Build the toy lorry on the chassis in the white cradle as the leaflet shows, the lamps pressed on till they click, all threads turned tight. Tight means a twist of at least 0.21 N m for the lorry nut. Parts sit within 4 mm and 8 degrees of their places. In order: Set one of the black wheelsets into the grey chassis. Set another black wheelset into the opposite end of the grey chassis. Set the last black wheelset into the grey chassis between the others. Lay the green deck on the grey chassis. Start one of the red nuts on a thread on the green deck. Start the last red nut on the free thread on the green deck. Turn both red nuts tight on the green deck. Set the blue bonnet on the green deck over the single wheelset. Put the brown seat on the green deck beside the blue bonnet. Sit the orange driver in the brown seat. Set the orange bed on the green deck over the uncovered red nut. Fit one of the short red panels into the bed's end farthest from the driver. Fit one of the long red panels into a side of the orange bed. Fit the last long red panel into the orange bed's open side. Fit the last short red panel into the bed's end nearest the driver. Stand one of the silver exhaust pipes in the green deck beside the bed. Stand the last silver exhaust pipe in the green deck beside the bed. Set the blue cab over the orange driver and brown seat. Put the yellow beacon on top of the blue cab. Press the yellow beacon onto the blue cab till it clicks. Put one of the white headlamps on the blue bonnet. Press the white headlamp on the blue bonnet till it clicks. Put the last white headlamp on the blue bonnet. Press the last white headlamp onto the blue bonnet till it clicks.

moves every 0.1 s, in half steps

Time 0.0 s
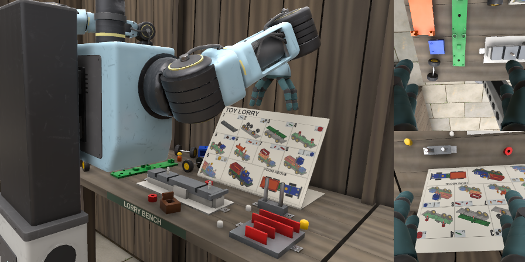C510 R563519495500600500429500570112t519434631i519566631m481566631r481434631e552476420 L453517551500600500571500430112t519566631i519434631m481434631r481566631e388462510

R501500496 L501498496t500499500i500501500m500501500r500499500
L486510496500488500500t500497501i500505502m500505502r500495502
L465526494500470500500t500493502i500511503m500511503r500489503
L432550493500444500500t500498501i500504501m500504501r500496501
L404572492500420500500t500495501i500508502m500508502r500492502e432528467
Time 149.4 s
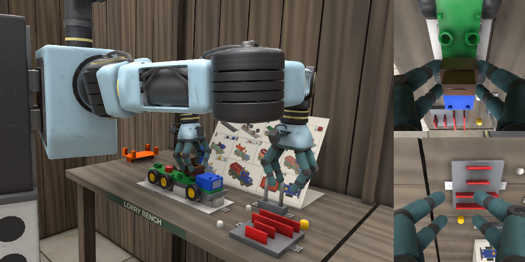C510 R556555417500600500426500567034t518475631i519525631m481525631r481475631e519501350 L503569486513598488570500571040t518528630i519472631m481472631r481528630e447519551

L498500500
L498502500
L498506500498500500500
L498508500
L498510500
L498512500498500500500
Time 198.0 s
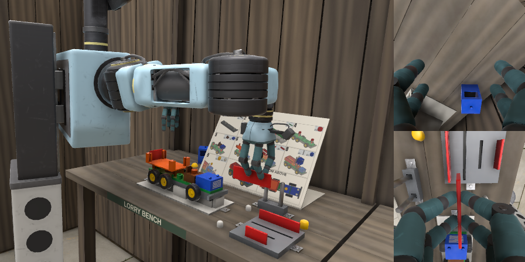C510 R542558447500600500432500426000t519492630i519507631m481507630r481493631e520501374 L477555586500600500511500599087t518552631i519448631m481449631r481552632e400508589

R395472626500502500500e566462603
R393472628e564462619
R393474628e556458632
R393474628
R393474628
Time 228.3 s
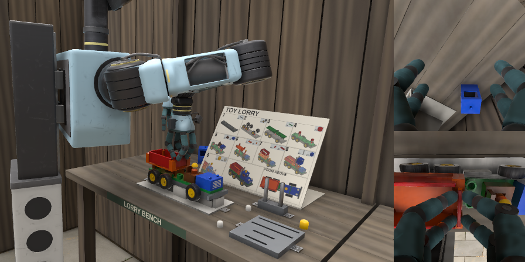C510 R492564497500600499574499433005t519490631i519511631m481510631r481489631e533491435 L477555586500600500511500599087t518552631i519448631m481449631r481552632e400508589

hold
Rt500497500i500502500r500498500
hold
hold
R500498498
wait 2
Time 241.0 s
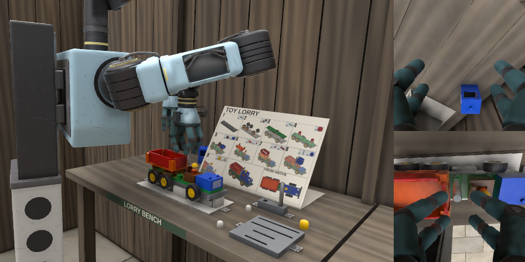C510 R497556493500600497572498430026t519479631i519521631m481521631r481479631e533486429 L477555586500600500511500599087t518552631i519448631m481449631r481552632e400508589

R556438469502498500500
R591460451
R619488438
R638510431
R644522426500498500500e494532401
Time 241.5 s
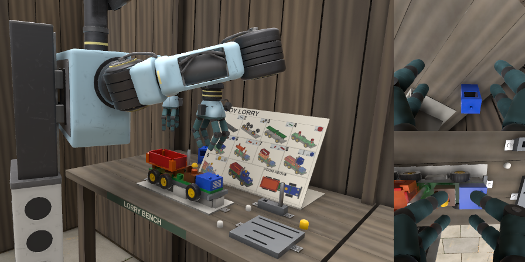C510 R518551483500600499572499431026t519479631i519521631m481521631r481479631e534487411 L477555586500600500511500599087t518552631i519448631m481449631r481552632e400508589

R647526424e489530408
R647526422500498498500e486528420
R649526422500498498500e486528434
R647526424500498498500e488526450
R642530425500498498500e491524463
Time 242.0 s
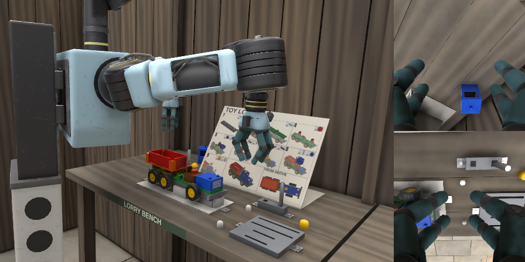C510 R548556469499600500573501432026t519479631i519521631m481521631r481479631e531493395 L477555586500600500511500599087t518552631i519448631m481449631r481552632e400508589

R630534432
R597544448
R563552466
R533544482
hold
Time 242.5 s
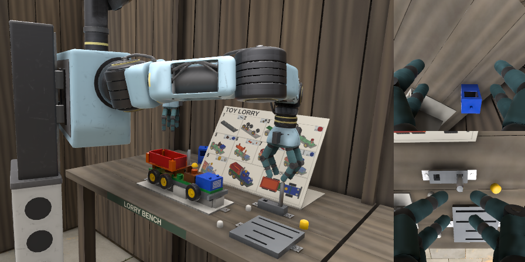C510 R564565460499600500574500432026t519479631i519521631m481521631r481479631e531498392 L477555586500600500511500599087t518552631i519448631m481449631r481552632e400508589

hold
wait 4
R498498500
hold
hold
R496520501502498500500
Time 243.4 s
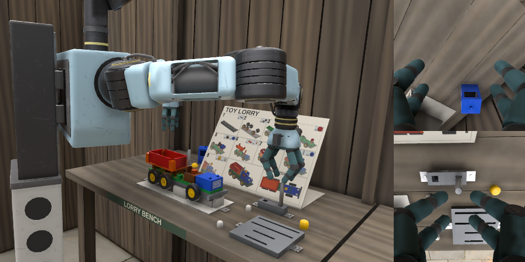C510 R564565461500600500574500432026t519479631i519521631m481521631r481479631e531498392 L477555586500600500511500599087t518552631i519448631m481449631r481552632e400508589

R494540501
R494550499
R496544499
R498530498
hold
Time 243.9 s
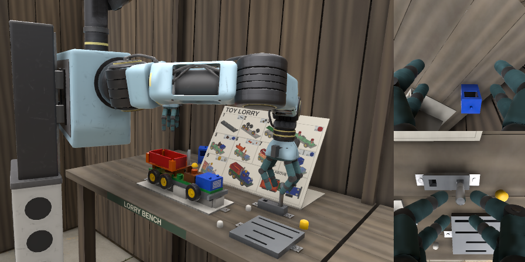C510 R564573461500600500574500433026t519479631i519521631m481521631r481479631e532501393 L477555586500600500511500599087t518552631i519448631m481449631r481552632e400508589

hold
hold
hold
Rt500504500i500494499m500495500r500505500
hold
Rt500504500i500494500m500495500
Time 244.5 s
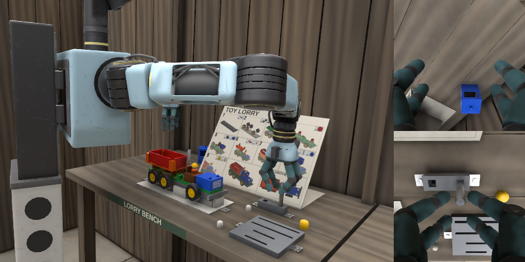C510 R564574461500600500574500433019t519482631i519517631m481517631r481483631e532501393 L477555586500600500511500599087t518552631i519448631m481449631r481552632e400508589

Rt500504500i500495500m500495500r500505500
Rt500504500i500496500m500495500r500505500
Rt500504500i500495500m500495500r500505500
Rt500504500i500495500m500495500r500505500
Rt500504500i500495500m500495500r500505500
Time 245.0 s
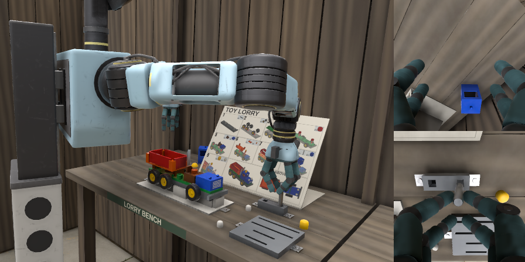C510 R564574461500600500574500433009t519487631i519512631m481510631r481490631e531501393 L477555586500600500511500599087t518552631i519448631m481449631r481552632e400508589

Rt500499500i500501500m500495500r500505500
Rm500495500r500505500
Rt500502499i500496498m500499499r500501499
Rt500506498i500490497m500495497r500505497
Rt500509497i500486495m500490495r500510495
Rt500510496i500485494m500489494r500511494
R498498500
Rr500510495
R498492500t500509497
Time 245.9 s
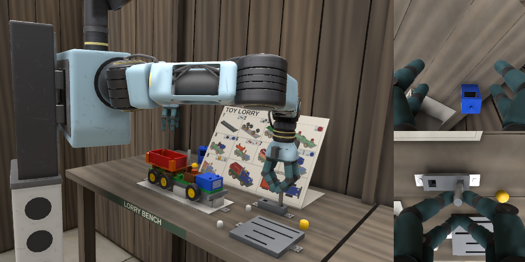C510 R564574461500600500574500433007t519488631i519510631m481506630r481494630e532501393 L477555586500600500511500599087t518552631i519448631m481449631r481552632e400508589

R498476500
R498456500
R492436501
R479424503
R448426516e495472495
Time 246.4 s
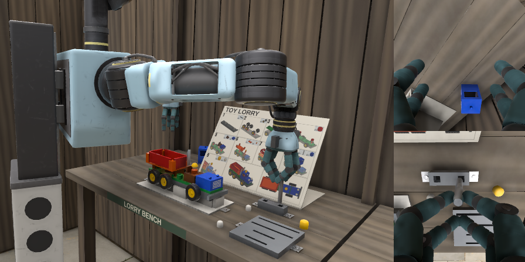C510 R563565461500600501574500433007t519488631i519510631m481506630r481494630e531499392 L477555586500600500511500599087t518552631i519448631m481449631r481552632e400508589

R414432529500502500500e494468497
R384440540
R363444547
R353448550
R350448552500502502500
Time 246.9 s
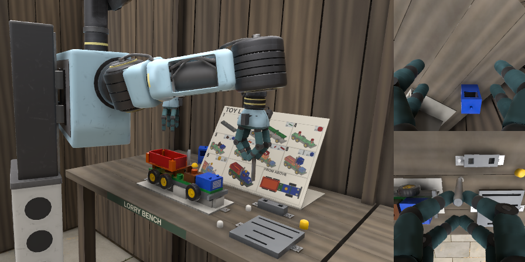C510 R541552469501600501574500432007t519488631i519510631m481506630r481494630e530493393 L477555586500600500511500599087t518552631i519448631m481449631r481552632e400508589

R348450551
R348450551500502502500e508452566
R349450549500502502500
R351454550
R357474546500502502500
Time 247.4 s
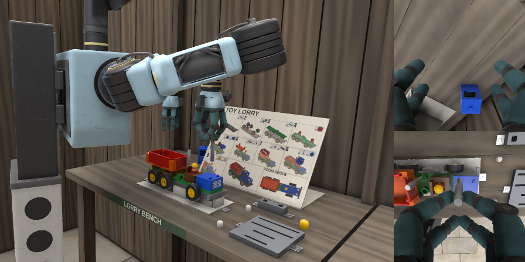C510 R511542480501600500573499432006t519488631i519510631m481506630r481494630e531483406 L477555586500600500511500599087t518552631i519448631m481449631r481552632e400508589

R367498544500502502500
R395532533
R423558522e499498574
R452574512
R473574507
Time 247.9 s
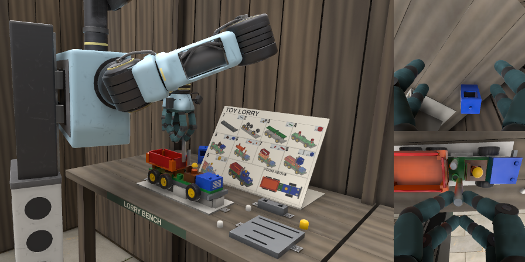C510 R491548486501600500572499431006t519488631i519510631m481506630r481494630e531480423 L477555586500600500511500599087t518552631i519448631m481449631r481552632e400508589

R486554500
R494528499
hold
hold
hold
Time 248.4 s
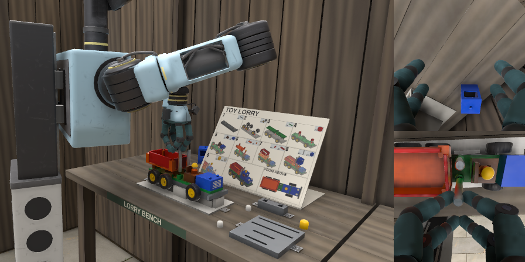C510 R489555487500600500572500431006t519488631i519510631m481506630r481494630e532482426 L477555586500600500511500599087t518552631i519448631m481449631r481552632e400508589

hold
hold
hold
R501500496
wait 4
R500504498502502502500
R502508498
R502510498
R500512498500500502500
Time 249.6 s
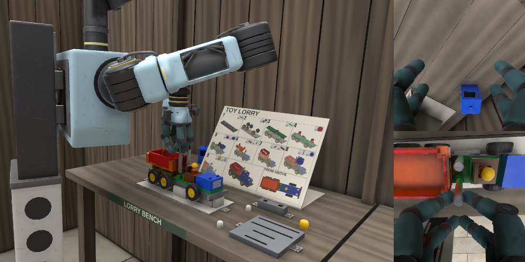C510 R490556487499600501572501430006t519488631i519510631m481506630r481494630e532483425 L477555586500600500511500599087t518552631i519448631m481449631r481552632e400508589

R498512498
R498514498
R498512498
R501512496
R501512496
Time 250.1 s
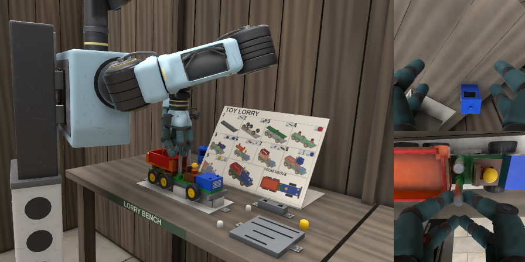C510 R490559487498600500572501430006t519488631i519510631m481506630r481494630e533484426 L477555586500600500511500599087t518552631i519448631m481449631r481552632e400508589

R501512496
R498510498
hold
hold
hold
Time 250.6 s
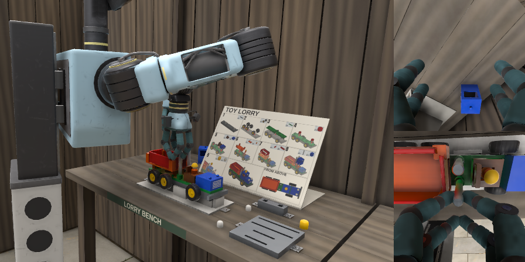C510 R490560487499600500572501430006t519488631i519510631m481506630r481494630e533485426 L477555586500600500511500599087t518552631i519448631m481449631r481552632e400508589

Rt500507498i500489496m500492497r500508497 L532504502t500496500i500504500m500504500r500496500
R500498498t500502499i500496499m500497499r500503499 L568510507r500491500
Rt500499500i500501500m500501500r500499500 L613516512t500496500i500504500r500497500
Rt500497500i500503500m500503500r500497500 L645522514t500496500i500504500m500504500r500497500
R501498496t500495500i500505500m500505500r500495500 L661526514t500496500i500504500m500504500r500497500
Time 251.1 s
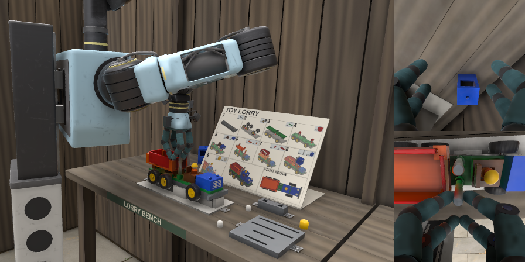C510 R490560487499600500572501430010t519486631i519512632m481508630r481492630e533485426 L491557589500600499511501599079t518547631i519452631m481453631r481546632e416510589

R499494496t500490499i500510499m500512500r500488500 L658532514t500496500i500504500m500504500
R501474494t500494500i500508500m500511501r500489501 L622544509t500499500i500501500m500501500r500501500
R505452489502504500500m500509501r500491501 L580554506t500495500i500508500m500508500r500493500
R522434472500512500500i500502500 L540544503t500499500i500502500m500501500r500499500
R542430455500522500500t500501500 Lt500495500i500507500m500507500r500493500
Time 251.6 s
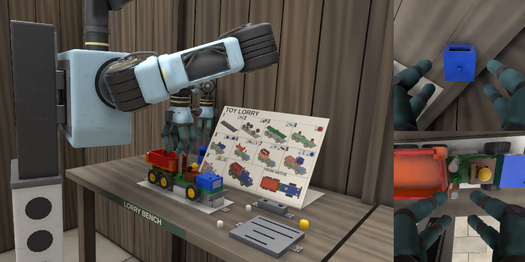C510 R491554486499600501570502429026t519478631i519521631m481519631r481481631e532483422 L515566591499600499511501599067t518542631i519459631m481459631r481542632e439513583

R573446433500534500500 Lt500501500i500498500m500498500r500501500
R599470416498544500500m500501500r500499500e488514359
R617490402498550500500e476530352
R620500392498552500500e464542352
R616504382498554500500e450550355
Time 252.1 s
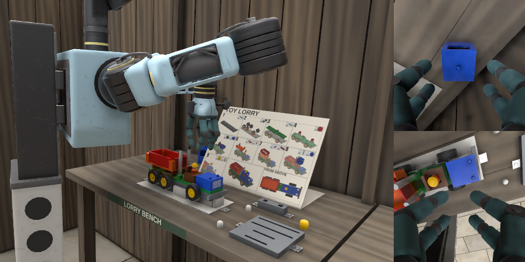C510 R511548470498600502547502412026t519479631i519521631m481521631r481479631e529486395 L515568591500600500511500599069t518542631i519457631m481457631r481542632e439514583

R609504373496554498500
R603504368496556498500
R601506370496556498500
R600510378496554498500
R592516391496550498500
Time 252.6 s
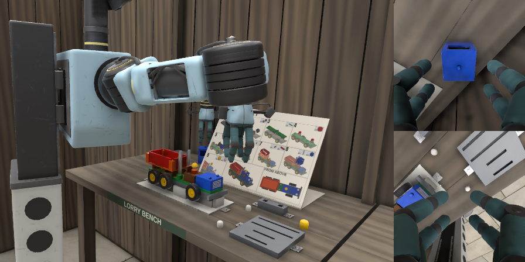C510 R533548445499600502511502401026t519479631i519521631m481521631r481479631e516499369 L515567591500600500511500599069t518543631i519457631m481457631r481542632e439514583

R571532418496538499500
R545544447496524499500
R524538473
hold
hold
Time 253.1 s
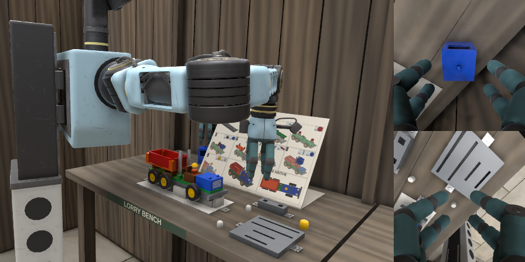C510 R543555434499600500493500400026t519479631i519521631m481521631r481479631e510503364 L516568591500600500511500599069t518543631i519457631m481457631r481542632e439514583

hold
hold
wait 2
R496500501
hold
hold
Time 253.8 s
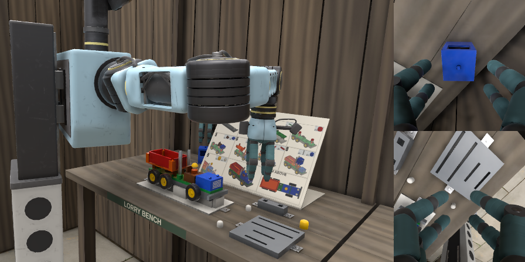C510 R543555434500600500493500400026t519479631i519521631m481521631r481479631e510504364 L515567591500600500511500599069t518543631i519457631m481457631r481542632e439514583

hold
hold
R498498500 L498516498
L500532498
L500542498
L498544498
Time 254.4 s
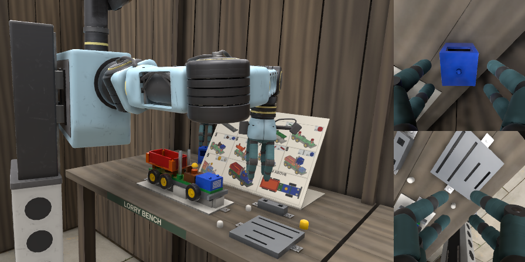C510 R543555434500600500493500400026t519479631i519521631m481521631r481479631e510503364 L516572591500600500511500599069t518543631i519457631m481457631r481542632e439515582

L498540498
L498532498
L498520500
L498510500
hold
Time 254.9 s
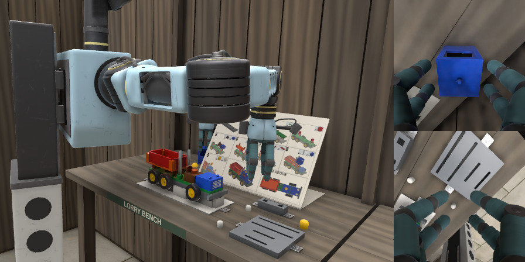C510 R543555434500600500493500400026t519479631i519521631m481521631r481479631e510503364 L516578591500600500511500599069t518543631i519457631m481457631r481542632e440518582

hold
hold
Lt500494500i500505500m500505500r500496500
Lt500490500i500511500m500511500r500490500
Lt500498500i500504500m500504500r500497500
Lt500489498i500518497m500518497r500482497
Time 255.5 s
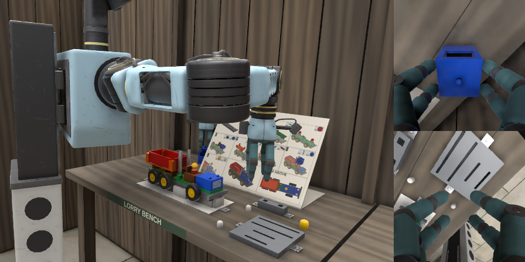C510 R543555434500600500493500400026t519479631i519521631m481521631r481479631e510503364 L516578591500600500511500599056t518536631i519464631m481464632r481537632e440518582

Lt500498499i500503499m500503499r500497499
Lt500487498i500518496m500518496r500482496
Lt500486498i500520496m500521496r500479496
Li500521496r500479496
L496492499t500488498i500519496m500519496r500481496
L496474498t500489498i500517497m500517497r500483497
L497452496500502500500t500490498i500515497m500516497r500485497
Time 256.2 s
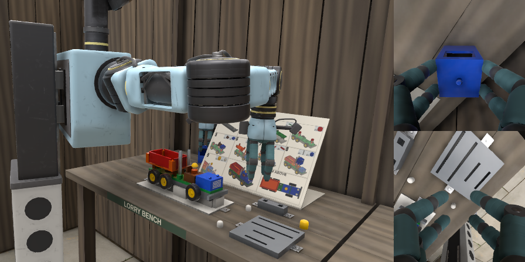C510 R543555434500600500493500400026t519479631i519521631m481521631r481479631e510504364 L516577591500600500511500599051t518533631i519467631m481467631r481533631e439517582

L495430489500506500500t500491499m500515498r500486498
L490414481500514500500i500514498m500514498
L483406462500526500500r500487498
L473406440500542502500
L463418409500562502500
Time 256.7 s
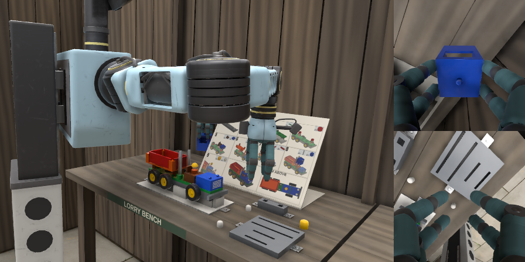C510 R543555434500600500493500400026t519479631i519521631m481521631r481479631e510503364 L514561585500600500523500597051t518533631i519466631m481466631r481534631e437512584

L454432383500582502500e476474511
L447450362500596502500
L440460351498604502500
L437468345498608502500
L437470343498610502500
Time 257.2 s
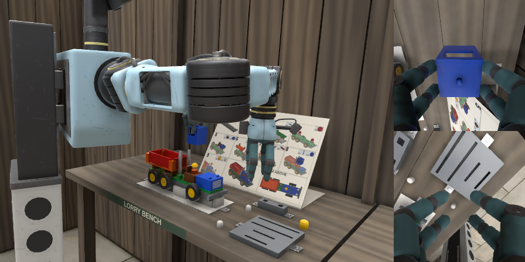C510 R543555434499600500493500400026t519479631i519521631m481521631r481479631e511503365 L504550559500600501577499564051t518533631i519466631m481466631r481534631e433508585

L437470343498612502500
L441470343498614502500
Re502500500 L449468346498618502500e556474473
L456468353498622502500e567460462
L469468365498626502500
